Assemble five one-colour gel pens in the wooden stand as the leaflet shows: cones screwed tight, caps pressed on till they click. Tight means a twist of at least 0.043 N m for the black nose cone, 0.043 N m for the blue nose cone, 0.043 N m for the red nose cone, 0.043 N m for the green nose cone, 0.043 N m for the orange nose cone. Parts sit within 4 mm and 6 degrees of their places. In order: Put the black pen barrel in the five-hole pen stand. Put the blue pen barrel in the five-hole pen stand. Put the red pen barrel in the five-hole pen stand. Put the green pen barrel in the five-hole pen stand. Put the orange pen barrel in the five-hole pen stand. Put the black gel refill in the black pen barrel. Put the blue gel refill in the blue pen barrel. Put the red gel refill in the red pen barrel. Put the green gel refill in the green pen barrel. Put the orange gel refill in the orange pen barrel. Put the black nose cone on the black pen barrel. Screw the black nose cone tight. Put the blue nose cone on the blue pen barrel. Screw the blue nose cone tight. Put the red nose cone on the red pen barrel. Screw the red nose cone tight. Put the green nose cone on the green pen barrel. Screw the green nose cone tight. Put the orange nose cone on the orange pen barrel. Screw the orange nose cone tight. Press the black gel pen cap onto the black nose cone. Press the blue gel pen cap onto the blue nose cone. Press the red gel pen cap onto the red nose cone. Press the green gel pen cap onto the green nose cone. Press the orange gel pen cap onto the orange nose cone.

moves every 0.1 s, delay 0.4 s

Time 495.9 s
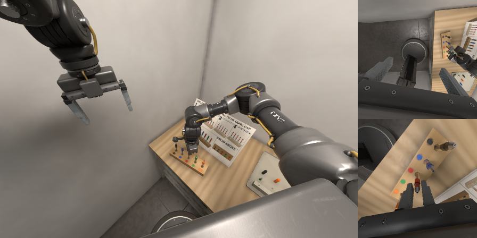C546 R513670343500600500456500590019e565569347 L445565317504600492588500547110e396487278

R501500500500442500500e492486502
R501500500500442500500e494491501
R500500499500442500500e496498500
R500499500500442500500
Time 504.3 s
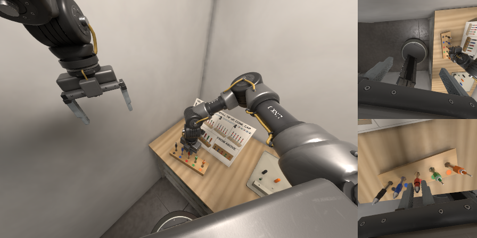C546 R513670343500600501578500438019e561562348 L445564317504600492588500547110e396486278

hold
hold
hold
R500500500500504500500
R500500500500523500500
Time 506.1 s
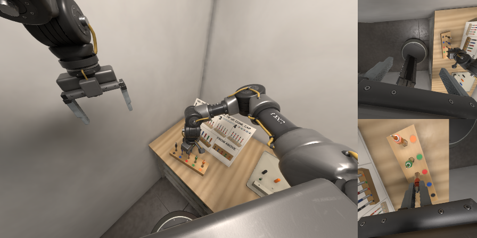C546 R513670343500600500419500441011e567574345 L445565317504600492588500547110e396486278

R500500500500558500500e501501500
R500500500500558500500e500499500
R500500500500558500500e499499500
R499500500500558500500
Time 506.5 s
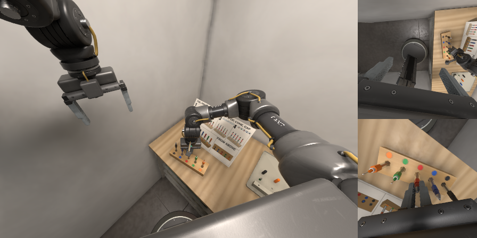C546 R513670343500600500402500518011e568576345 L445565317504600492588500547110e396487278

R500500500500559500500e501500500
R500500500500558500500e500497501
R500500500500558500500e501500500
R500500500500558500500e499497501
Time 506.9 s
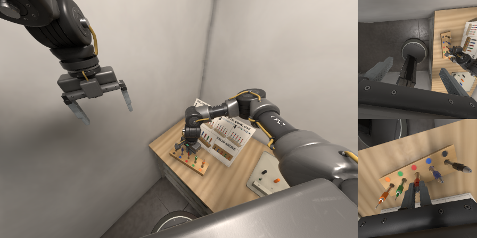C546 R513671343500600500437500578011e568576345 L445565317504600492588500547110e396487278

R500500500500558500500
R500500500500554500500
R500500500500536500500
R500500500500515500500
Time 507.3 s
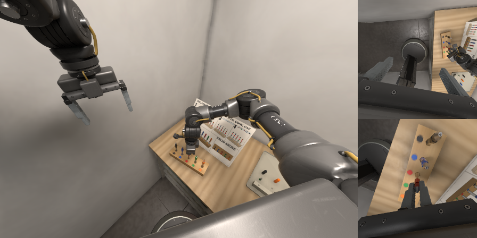C546 R513671343500600500525500597011e568576345 L445565317504600492588500547110e396487278

hold
hold
R500500499500500500514
R500500499500500500508
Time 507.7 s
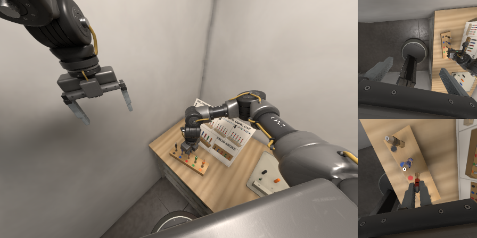C546 R513670343500600500576500565011e568578344 L445565317504600492588500547110e396487278

hold
R500500500
R500500500500496500500
R500500500500477500500e499493502
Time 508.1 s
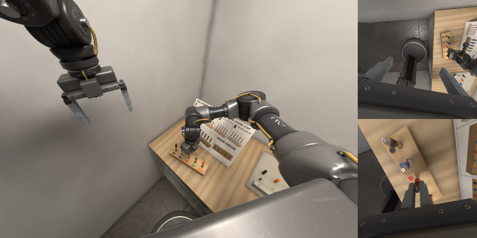C546 R513670343500600500577500564018e569578344 L445565317504600492588500547110e396487278

R500500500500456500500
R499499500500445500500
R499499500500442500500
R500500500500442500500e496488503
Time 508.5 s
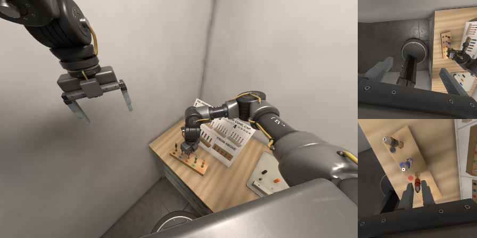C546 R513671343500600500569500573019e568577345 L445565317504600492588500547110e396487278

R501500500500442500500
R500499500500441500500
R500499500500441500500
R500500499500442500500e493488502
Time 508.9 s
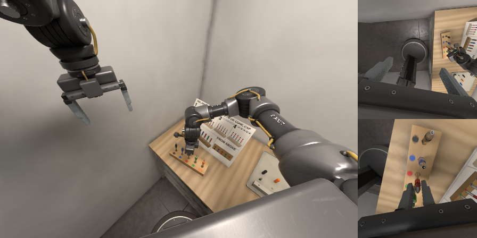C546 R513670343500600500507500600019e567574345 L445565317504600492588500547110e396487278

R500500499500442500500
R500500500500442500500
R500500500500442500500e492489502
R500499500500442500500
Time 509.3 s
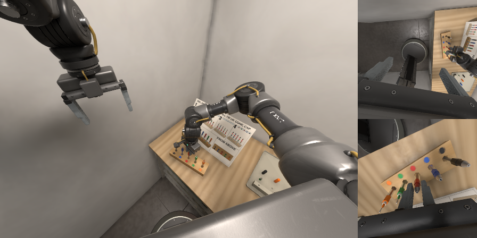C546 R513671343500600500424500566019e565569347 L445565317504600492588500547110e396487278

R500499500500442500500
R500500500500441500500e498498500
R501500500500442500500
R501500500500443500500e501501500
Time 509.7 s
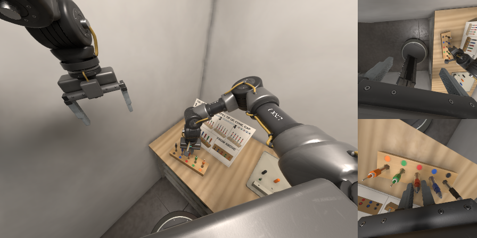C546 R513671343500600500401500490019e561564347 L445565317504600492588500547110e396487278

R500500500500441500500
R500500500500442500500e500501500
R500499500500441500500e499499500
R500500500500442500500e500500500
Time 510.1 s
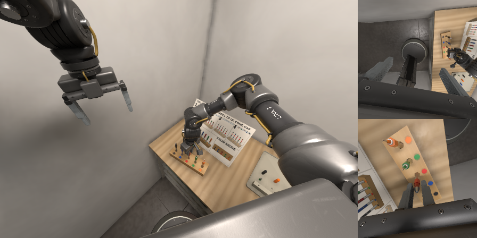C546 R513671343500600500432500427019e561563348 L445566317504600492588500547110e396487278

R500500500500443500500e502501500
R500500500500443500500
R500500500500445500500e503501500
R500500500500464500500
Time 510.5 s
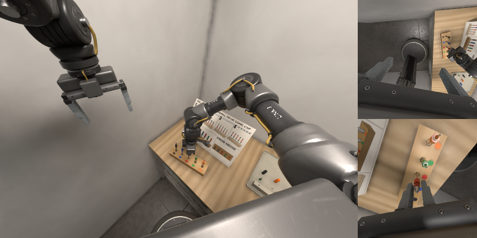C546 R513670343501600500508500400019e560563348 L445565317504600492588500547110e396487278

Re503506499
hold
R500500500500500500489
hold
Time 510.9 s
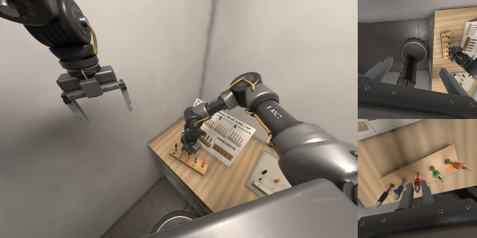C546 R513670343500600501575500434019e560562348 L445565317504600492588500547110e396487278

hold
hold
R500500500500504500500
R500500500500522500500
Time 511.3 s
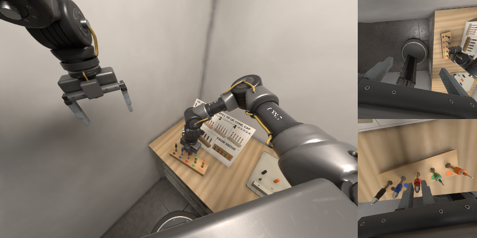C546 R513671343500600501578500438011e561564347 L445566317504600492588500547110e396487278

R500500500500541500500
R500500500500552500500
R500500500500555500500
R500500499500556500500
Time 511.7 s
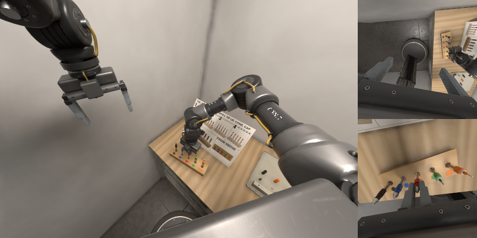C546 R513671343500600501571500430011e562565347 L445566317504600492588500547110e396487278

R500500499500555500500
R500500500500554500500e504507499
R500500500500555500500
R500500499500555500500
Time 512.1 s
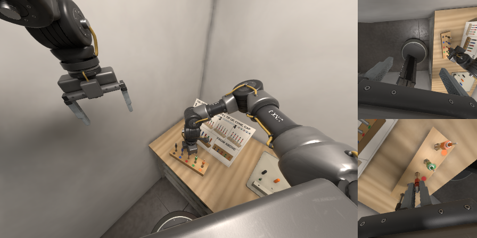C546 R513671343500600500503500400011e564570347 L445565317504600492588500547110e396487278

R500500499500555500500
R500500500500554500500
R500500500500554500500
R500500499500555500500e501503499
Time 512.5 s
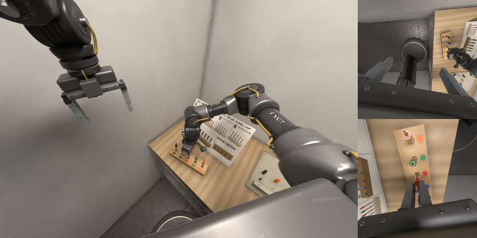C546 R513670343500600500433500426011e566573346 L445565317504600492588500547110e396487278

R500500499500556500500e499499500
R499500500500555500500
R499500500500555500500e501503499
R500500500500555500500e499497501
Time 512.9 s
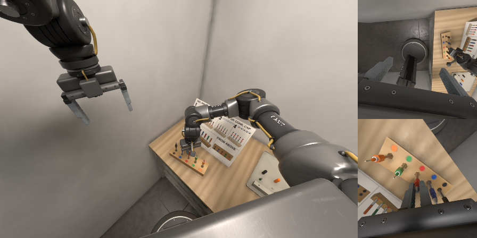C546 R513670343500600500401500484011e568576345 L445565317504600492588500547110e396487278

R500500499500555501500
R500500499500555501500e502503499
R500500500500551500500e499499500
R499500500500534500500
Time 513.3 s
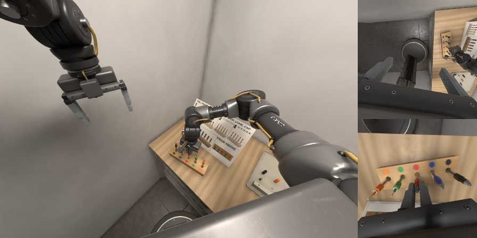C546 R513671343500600500424500565011e568577345 L445565317504600492588500547110e396487278

hold
hold
R500500500
hold
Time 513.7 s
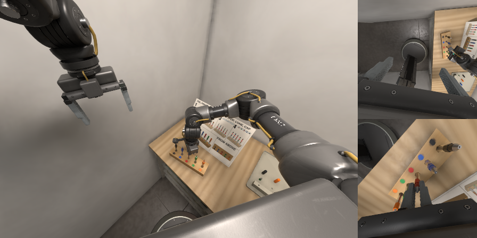C546 R513671343500600500478500597011e568577345 L445565317504600492588500547110e396487278

R500500500500502500500
R500500500500515500500e500500500
R499500500500528500500
R499500500500536500500
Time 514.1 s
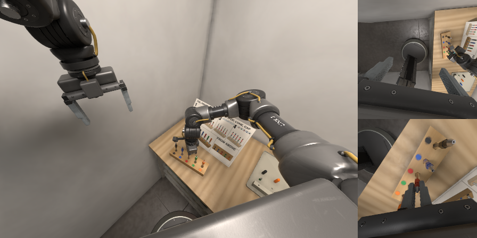C546 R513671343500600500483500598011e568577345 L445565317504600492588500547110e396487278

R500500500500537500500e500497501
R500500500500537501500
R500500499500537500500e501500500
R500500499500538500500
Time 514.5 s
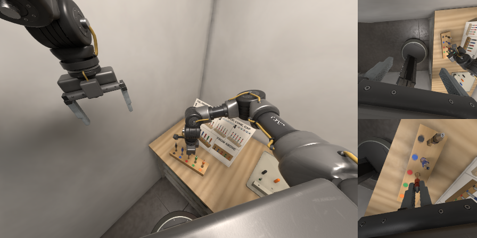C546 R513671343500600500515500599011e568578345 L445565317504600492588500547110e396487278

R500500500500535500500e500500500
R500500500500494500500e500500500
hold
hold
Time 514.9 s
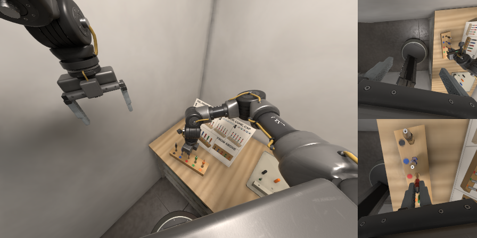C546 R513671343500600501557500582011e568577345 L445565317504600492588500547110e396487278

hold
hold
R500500499500515500500e498493502
R500500499500528500500
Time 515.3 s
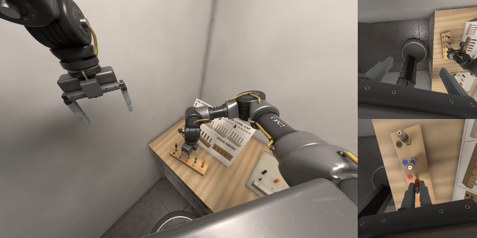C546 R513671343500600501558500581011e568578345 L445565317504600492588500547110e396487278

R500500500500524500500e498496501
R500500500500508500500
R500500500500492500500
R500500500500483500500
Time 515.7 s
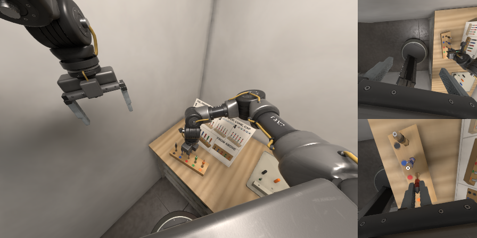C546 R513671343500600501572499569011e568577345 L445565317504600492588500547110e396487278

R500500500500486500500
R500499500500494500514
R500499500500499500513
R500500500
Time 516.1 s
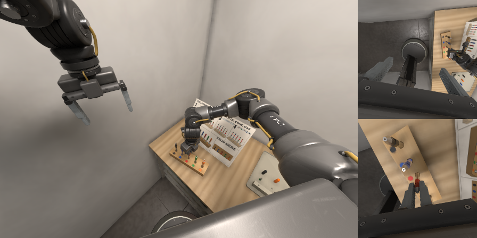C546 R513671343500600501570500571011e567576345 L445565317504600492588500547110e396487278

hold
hold
hold
hold
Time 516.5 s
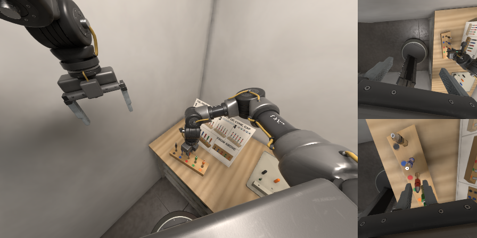C546 R513671343500600501566500575025e567575345 L445565317504600492588500547110e396487278

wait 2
R500484499
R502470499500498500500e502474505
R510465498500491500500e508464505
R520472495500482500500e518469502
R532482492500476500500e531479498
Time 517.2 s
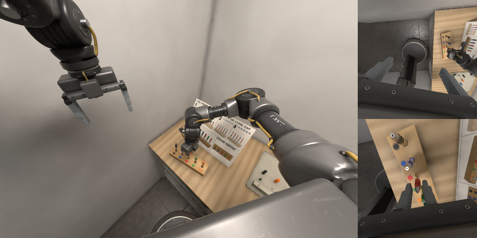C546 R513669343500600501566500575024e568574345 L445565317504600492588500547110e396487278

R543491490500472500500
R549496489499470500500
R550500487499470500504
R551503486500471499500
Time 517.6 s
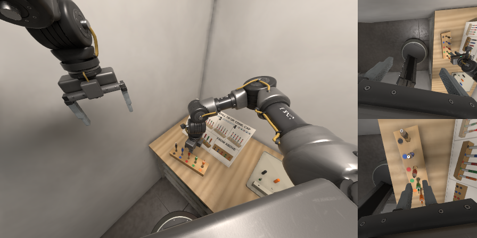C546 R521658341500600501549499587024e575562347 L445565317504600492588500547110e397487278

R551505485500471499500
R552507485500470500497e549499475
R553508485500470500500
R553509485500471500500
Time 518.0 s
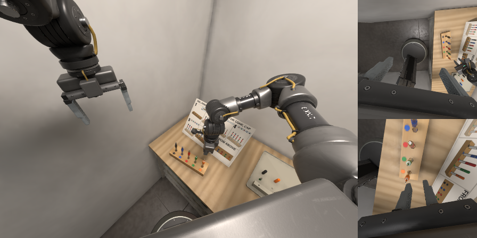C546 R540657336499600501509499600028e594560341 L445565317504600492588500547110e396487278

R553511484500471500500
R552512484500470500500
R551512484500470499500
R551512485500470499500
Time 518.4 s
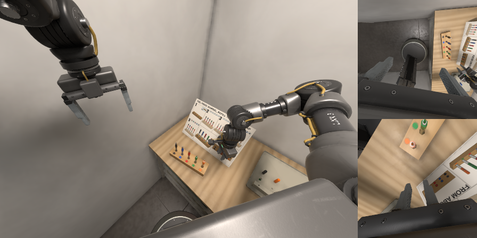C546 R562660330499600500468499595025e615561329 L445565317504600492588500547110e396487278

R552514484500470500500
R551516484500470500505
R550517484500470500500
R547517485501471500500
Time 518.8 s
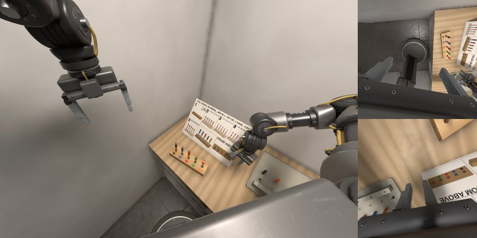C546 R580665324500600500437500577025e629562317 L445565317504600492588500547110e396487278

R546519486501471500500
R544523486500470500500
R539525488500471500500
R529526492501476500500
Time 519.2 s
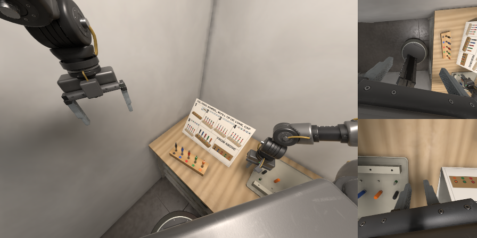C546 R600671318500600499411500545030e642562298 L445565317504600492588500547110e396487278

R519525495501482500500
R507516498500490500503
R502506499
hold
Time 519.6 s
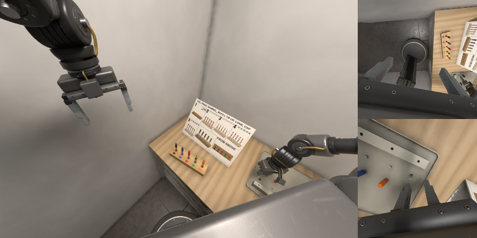C546 R618681313500600500400500506030e647562288 L445565317504600492588500547110e396487278

R500499500501500499495
hold
R500500500500500500500
hold
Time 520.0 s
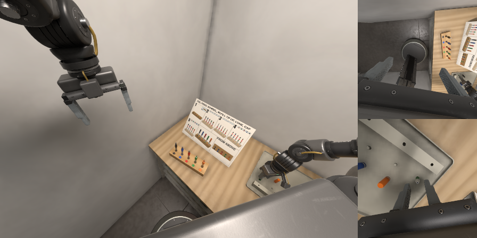C546 R621687312500600500400499494033e646564289 L445565317504600492588500547110e396487278

hold
hold
hold
R499508499
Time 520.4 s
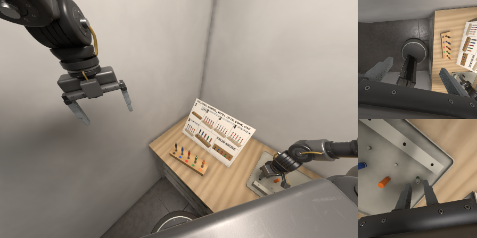C546 R621687312500600500400500494028e646564289 L445565317504600492588500547110e396487278

R499516499e495511508
R499520500e495514507
R500519500
R500514500
R500509500
